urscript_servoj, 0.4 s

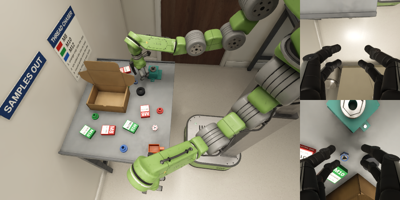R joints -8 15 54 35 132 131 3, 592 -127 922, -2 0 -100, -73 69 1, 52, tips 18 -37 147, 18 31 147, -18 31 147, -18 -31 147. L joints 36 9 38 72 75 -165 37, 458 466 939, 1 1 -100, -100 5 0, 48, tips 18 37 147, 18 -27 147, -18 -27 147, -18 27 147. Torso joints 744. Camera 394 525 1703, 13 -51 -85, -99 -13 -7
servoj([-0.1373, 0.2588, 0.9338, 0.6142, 2.3034, 2.2944, 0.0594]) # right
rq_move(150) # right
set_thumb([0.018, -0.037, 0.147]) # right
set_index([0.018, 0.031, 0.147]) # right
set_middle([-0.018, 0.031, 0.147]) # right
set_ring([-0.018, -0.031, 0.147]) # right
servoj([0.6207, 0.1543, 0.6689, 1.2532, 1.3137, -2.8817, 0.6405]) # left
rq_move(158) # left
set_thumb([0.018, 0.037, 0.147]) # left
set_index([0.018, -0.027, 0.147]) # left
set_middle([-0.018, -0.027, 0.147]) # left
set_ring([-0.018, 0.027, 0.147]) # left
set_torso([0.744])

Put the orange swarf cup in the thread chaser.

servoj([-0.1305, 0.3939, 0.7851, 0.5601, 2.3948, 2.1531, 0.0713]) # right
rq_move(171) # right
set_thumb([0.018, -0.030, 0.147]) # right
set_index([0.018, 0.027, 0.147]) # right
set_middle([-0.018, 0.027, 0.147]) # right
set_ring([-0.018, -0.027, 0.147]) # right
servoj([0.5160, -0.1490, 0.9003, 1.3192, 1.3226, -2.8882, 0.0268]) # left
rq_move(212) # left
set_thumb([0.018, 0.021, 0.144]) # left
set_index([0.018, -0.009, 0.142]) # left
set_middle([-0.018, -0.009, 0.142]) # left
set_ring([-0.018, 0.009, 0.142]) # left
set_torso([0.746])
